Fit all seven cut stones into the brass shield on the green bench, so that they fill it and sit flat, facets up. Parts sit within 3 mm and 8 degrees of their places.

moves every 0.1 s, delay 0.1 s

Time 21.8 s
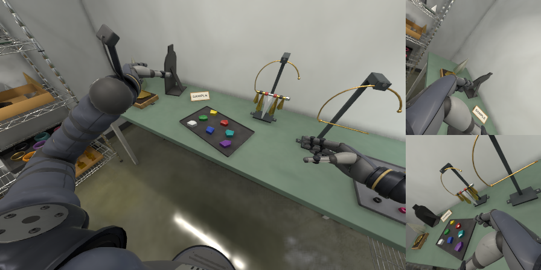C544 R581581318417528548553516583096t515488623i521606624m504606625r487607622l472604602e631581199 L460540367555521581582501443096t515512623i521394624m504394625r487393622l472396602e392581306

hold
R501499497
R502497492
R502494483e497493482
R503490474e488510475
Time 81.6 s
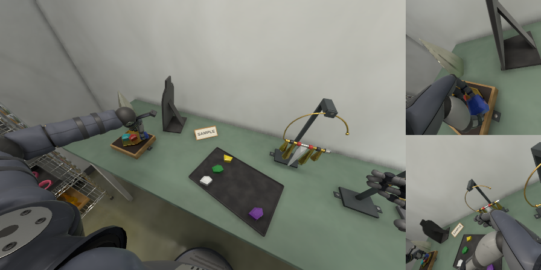C544 R588566276417528548553516583096t515488623i521606624m504606625r487607622l472604602e605601172 L416627382501600500545499411023t515479625i515428626m507455566r490459559l479459553e379563296

L469500519500468500500
L469500519500468500500
L469501518500468501500
L470502518500468501500
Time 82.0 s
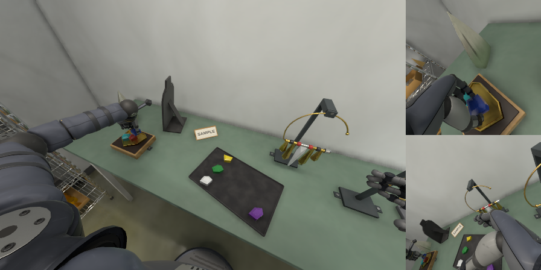C544 R588566276417528548553516583096t515488623i521606624m504606625r487607622l472604602e605601172 L402627390501600500581499442023t515479625i515428626m507455566r490459559l479459553e385567304

L473504517500471501500
L476507515500475500500
L483507510500483500500
L490505506500490501500
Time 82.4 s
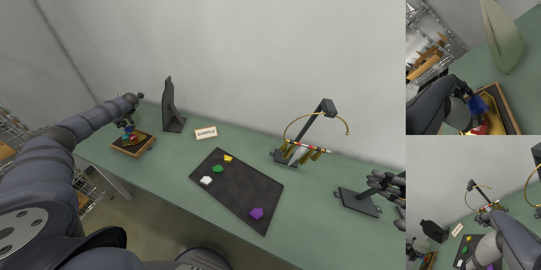C544 R588566276417528548553516583096t515488623i521606624m504606625r487607622l472604602e605601171 L390629397501600500598499481023t515479625i515428626m507455566r490459559l479459553e396570314

L495502502501495501500
hold
hold
hold
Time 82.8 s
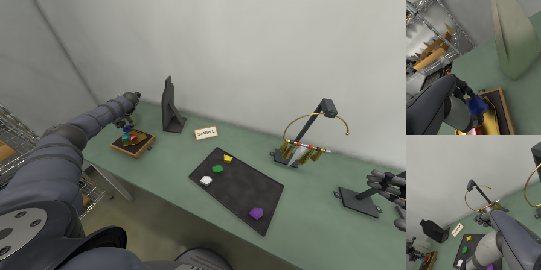C544 R588566276417528548553516583096t515488623i521606624m504606625r487607622l472604602e605601172 L387631398500600500600500491023t515479625i515428626m507455566r490459559l479459553e400571316

L501505501
L501509501
L501511501
L500510500
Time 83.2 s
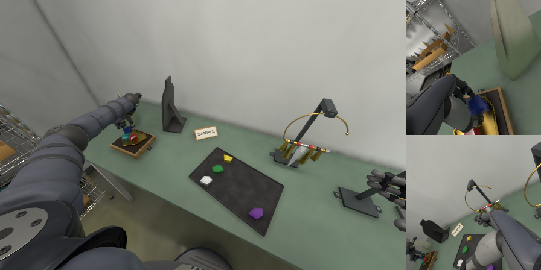C544 R588566276417528548553516583096t515488623i521606624m504606625r487607622l472604602e605601172 L388633399500600500600500491023t515479625i515428626m507455566r490459559l479459553e401572317

L500507498
L500504497
L500504498
L500505499500499500500
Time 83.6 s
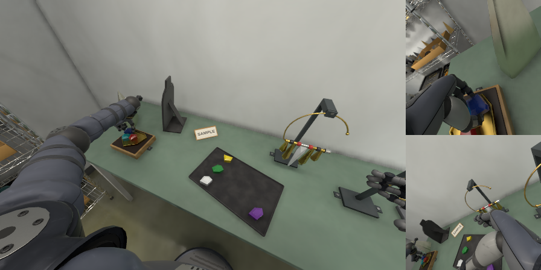C544 R588566276417528548553516583096t515488623i521606624m504606625r487607622l472604602e605601172 L388636398500600500600500491023t515479625i515428626m507455566r490459559l479459553e401574316

L500505500
L500504501
L500502501
hold
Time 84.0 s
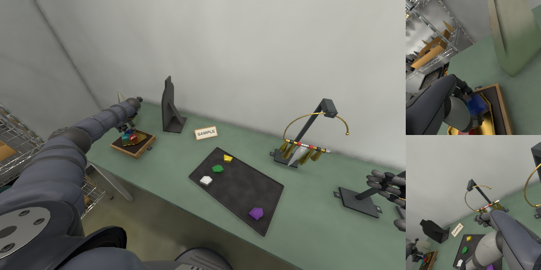C544 R588566276417528548553516583096t515488623i521606624m504606625r487607622l472604602e605601172 L388638398500600500600500492023t515479625i515428626m507455566r490459559l479459553e402574317

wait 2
Lt500497499i500503499
L500501501t500499500i501500500
Lt500501500i500498500
L500501501t500503500i500497500
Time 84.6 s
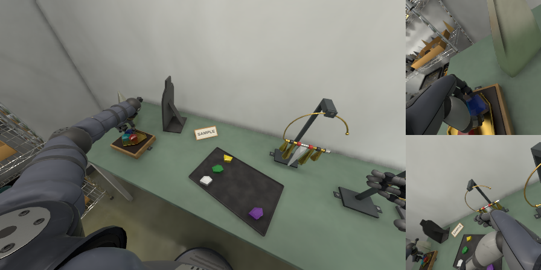C544 R588566276417528548553516583096t515488623i521606624m504606625r487607622l472604602e605601172 L388638398500600500600500492024t515480624i515428625m507455566r490459559l479459553e402574317

Lt500504500i500496500
hold
Li500497500
hold
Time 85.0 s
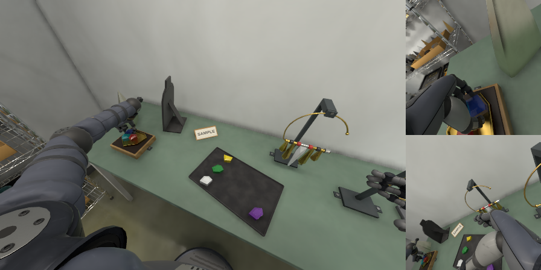C544 R588566276417528548553516583096t515488623i521606624m504606625r487607622l472604602e605601172 L388638399500600500600500492029t515484625i515424625m507455566r490459559l479459553e402575317

hold
L498500500t500499500m500501504r500500502l500501502
L497500500i500501500m500501505l500502503
Lm500500505l500501502
L498500500m500500504r500500502l500500502
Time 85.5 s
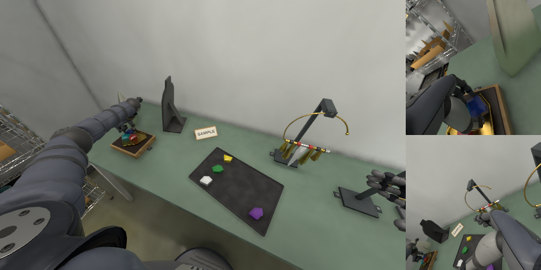C544 R588566276417528548553516583096t515488623i521606624m504606625r487607622l472604602e605601172 L387638399500600500600500492030t515484625i515423625m507456570r490459560l478460555e402575317

hold
Lr500500502l500500502
Lr500500502
Lr500500502
L501499500l501500501
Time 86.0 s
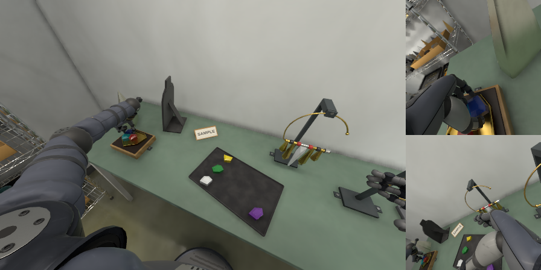C544 R588566276417528548553516583096t515488623i521606624m504606625r487607622l472604602e605601172 L387638399500600500600500492029t515484625i515423625m506456574r490459564l478460557e402575317

L502498500r500501501e499494500
L502495500r500501501e498494499
L501492500l500501501
L501487499r500500501
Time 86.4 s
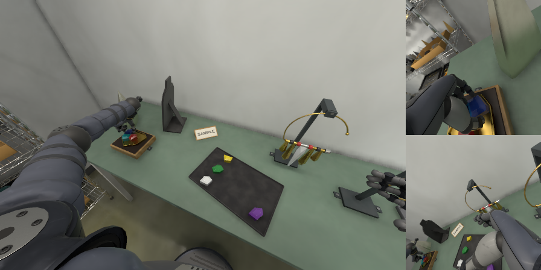C544 R588566276417528548553516583096t515488623i521606624m504606625r487607622l472604602e605601172 L387637399500600501600500492029t515483625i515423625m506456574r490460565l479460558e402573317

L500479500
L503478497500502500500m500500501
L507485492500504500500
L515492485500508500500
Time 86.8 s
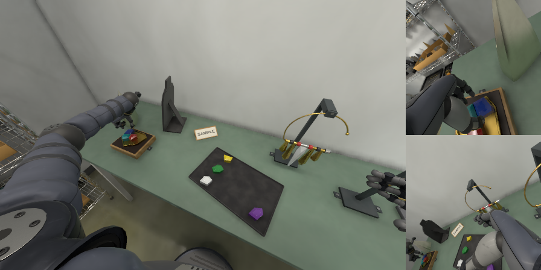C544 R588566276417528548553516583096t515488623i521606624m504606625r487607622l472604602e605601171 L388629398500600501599500490029t515483625i515423625m506456574r490460566l478461559e399571316

L525495476500513500500
L534497467500518500500
L541499460500522500500
L545500458499524500500
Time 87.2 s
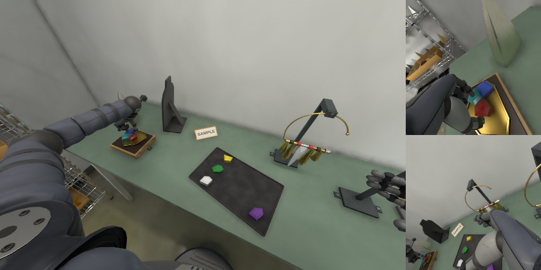C544 R588566276417528548553516583096t515488623i521606624m504606625r487607622l472604602e605601171 L400628387500600501595501469029t515483625i515423625m506456574r490460566l478461559e389569308

L546500459499525499500e483489482
L546500462499525499500
L546501463499524499500
L546501464499524499500
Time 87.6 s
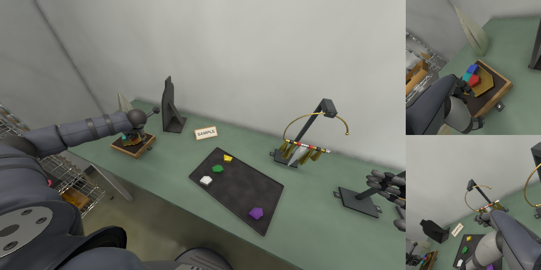C544 R588566276417528548553516583096t515488623i521606624m504606625r487607622l472604602e605601172 L419627370500600501578501437029t515483625i515423625m506456574r490460566l478461559e381565299

L546500466499525500500
L546500468500525500500
L546500469500524499500
L545501470499524499500
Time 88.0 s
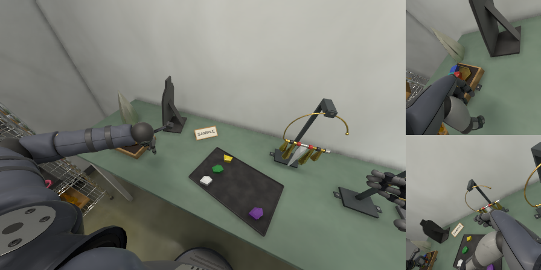C544 R588566276417528548553516583096t515488623i521606624m504606625r487607622l472604602e605601172 L439627356500600501550501414029t515483625i515423625m506456574r490460566l478461559e380566298

L545500472499524500500
L546500474500524500500e511506513
L545500475500524500500
L545500477500525500500
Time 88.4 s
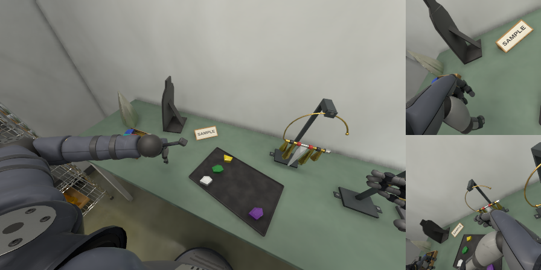C544 R588566276417528548553516583096t515488623i521606624m504606625r487607622l472604602e605601172 L459627344500600501517501401029t515483625i515423625m506456574r490460566l478461559e384569301

L545501478499525500500
L545500479499524499500
L545500480500524499500
L545502482500524500500
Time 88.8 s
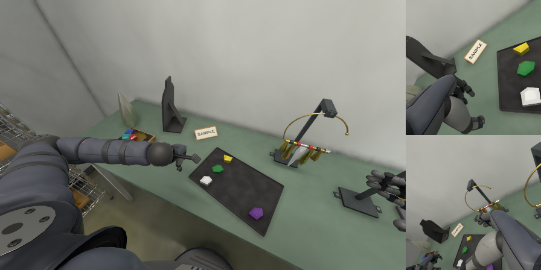C544 R588566276417528548553516583096t515488623i521606624m504606625r487607622l472604602e605601172 L478627335500600500481500402029t515483625i515423625m506456574r490460566l478461559e391574308

L545507484500524500500e527509519
L543513486500523500500
L538519489500521499500
L529520491500516499500
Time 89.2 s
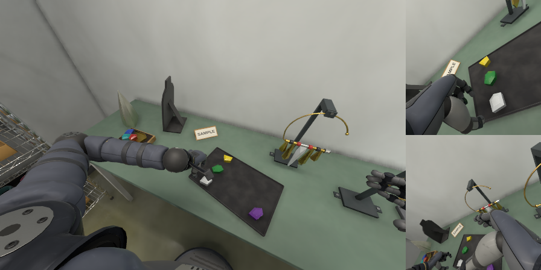C544 R588566276417528548553516583096t515488623i521606624m504606625r487607622l472604602e604601172 L497631328499600500448500414029t515483625i515423625m506456574r490460566l478461559e402578316

L519517494500510499500
L510511497500505500500
L503505499500502500500
hold
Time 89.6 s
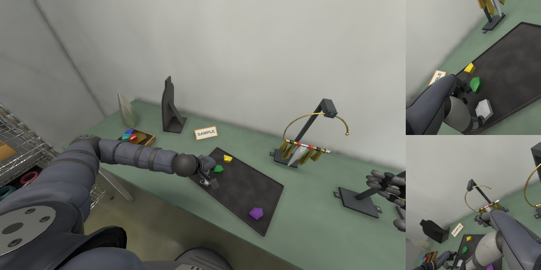C544 R588566276417528548553516583096t515488623i521606624m504606625r487607622l472604602e605601172 L505638326500600500437500422029t515483625i515423625m506456574r490460566l478461559e409583318

hold
hold
L500506500t500499500i500501500
L500512500
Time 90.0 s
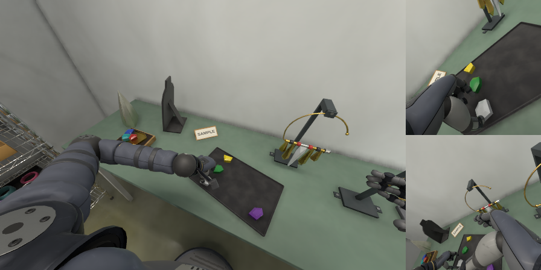C544 R588566276417528548553516583096t515488623i521606624m504606625r487607622l472604602e605601172 L504638326500600500437500422029t515483625i515423625m506456574r490460566l478461559e408583318

L500515500
L499515500
L499514500
L500513500
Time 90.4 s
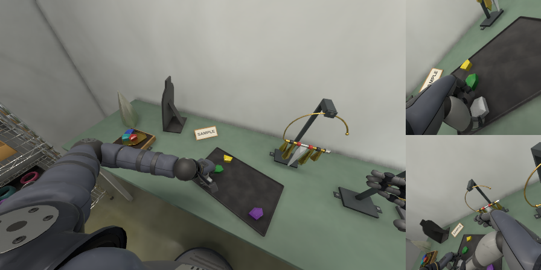C544 R588566276417528548553516583096t515488623i521606624m504606625r487607622l472604602e605601172 L504644326500600500437500422028t515483625i515424625m506456574r490460566l478461559e408586316

L500511500
L500507500
L500503500
hold
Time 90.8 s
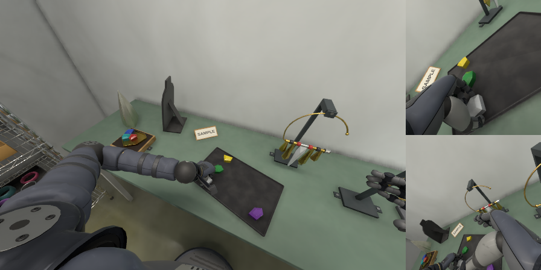C544 R588566276417528548553516583096t515488623i521606624m504606625r487607622l472604602e605601172 L504648326500600500437500422028t515483625i515424625m506456574r490460566l478461559e408588315

hold
Lt500495500i500504500
Li500505500
Lt500495500i500505500
Lt500499500i500501500
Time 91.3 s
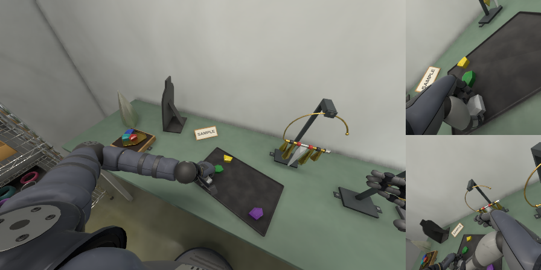C544 R588566276417528548553516583096t515488623i521606624m504606625r487607622l472604602e605601172 L504648326500600500437500422022t515479625i515427625m507456574r490460566l478461559e409588315

Lt500495499i500505499m500500499r500500499
Lt501494499i501506499m500500497r500500497l501499498
Lt500493499i501507499
Lm500500497r500500497l501500497
Lm500500497r500500497l500500498
Lm500500497l500500498
Lm500500497r500499498l500499498
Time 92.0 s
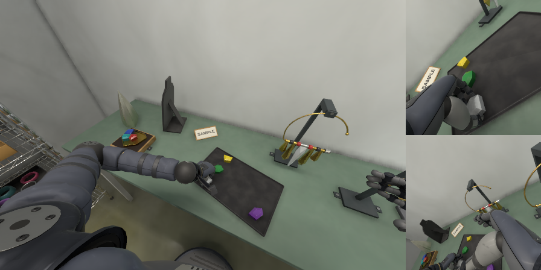C544 R588566276417528548553516583096t515488623i521606624m504606625r487607622l472604602e605601172 L504648326500600500437500422022t515478625i515428625m507456570r490460562l479461556e409588315

hold
L500497500
L500494500t501493499m500500499r499499499
L500490500e500492504
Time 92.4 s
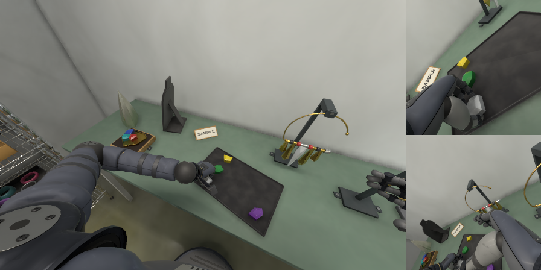C544 R588566276417528548553516583096t515488623i521606624m504606625r487607622l472604602e605601172 L504648326500600500437500422022t515478625i515428625m507456567r490459560l479460554e409588315

L500487500
L500485500
L499483501
L494477503500501500500
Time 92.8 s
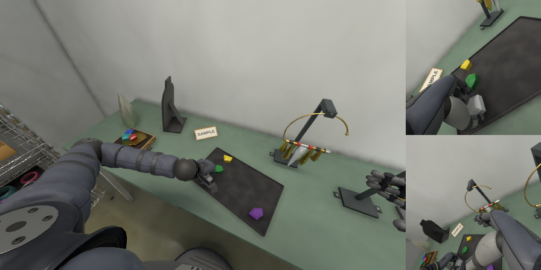C544 R588566276417528548553516583096t515488623i521606624m504606625r487607622l472604602e604601171 L504643326500600500437500422022t515478625i515428625m507456567r490458559l479460554e408585317

L486472506500502500500
L474472512500504500500
L461476518499505500500
L450484523499507500500
